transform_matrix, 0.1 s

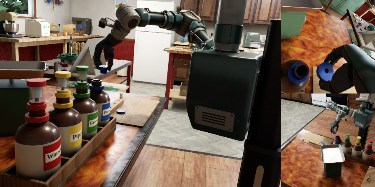R 525 -58 1033, 0 -2 -100, 98 -19 0, 39, tips 15 20 124, 23 74 125, 6 73 125, -10 42 58, -21 41 52. Base. Camera -111 764 1202, 47 -84 -25, -86 -50 7
matrix: 0.191 0.982 -0.004 0.525 0.981 -0.191 -0.015 -0.058 -0.016 -0.001 -1.000 1.033; gripper: 0.039; thumb: 0.015 0.020 0.124; index: 0.023 0.074 0.125; middle: 0.006 0.073 0.125; ring: -0.010 0.042 0.058; little: -0.021 0.041 0.052
base: 0.000 0.000 0.000

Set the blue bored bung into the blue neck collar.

matrix: 0.051 0.999 -0.003 0.523 0.999 -0.051 -0.011 -0.023 -0.011 -0.003 -1.000 1.042; gripper: 0.024; thumb: 0.016 0.026 0.123; index: 0.023 0.070 0.125; middle: 0.006 0.070 0.124; ring: -0.011 0.042 0.058
